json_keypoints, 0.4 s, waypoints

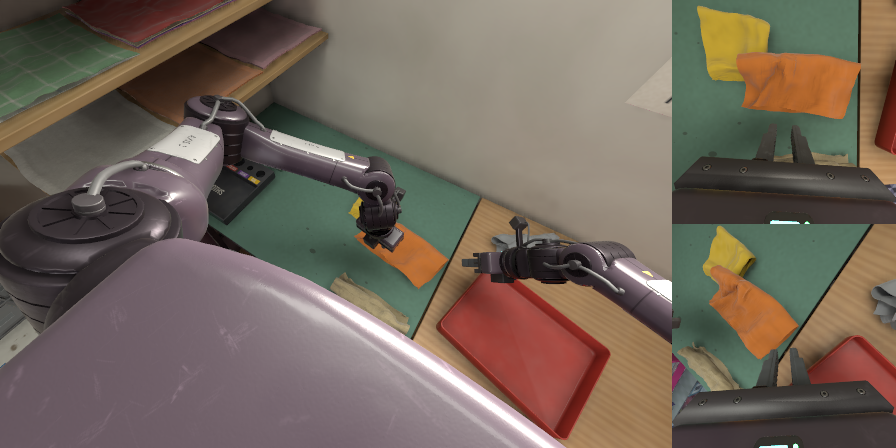R 538 -97 140, 16 42 -89, 63 -74 -23, 16. L 458 131 140, 24 -4 -97, -11 -99 1, 20. Base. Head 35 59. Camera 113 38 807, 41 29 -86, 57 -82 0
{"right": {"points": [519.4, -147.1, 246.9, 526.7, -83.6, 143.8, 549.6, -110.1, 135.4]}, "left": {"points": [428.8, 135.8, 256.5, 455.4, 111.4, 140.3, 459.9, 151.1, 139.9]}, "base": [0.0, 0.0, 0.000], "head": [0.608, 1.037]}

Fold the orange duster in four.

{"right": {"points": [554.4, -158.2, 242.4, 545.6, -89.7, 142.7, 578.7, -102.6, 137.4]}, "left": {"points": [442.3, 71.7, 260.3, 462.3, 53.1, 141.7, 454.8, 92.4, 141.0]}, "base": [0.1, 0.0, 0.000]}
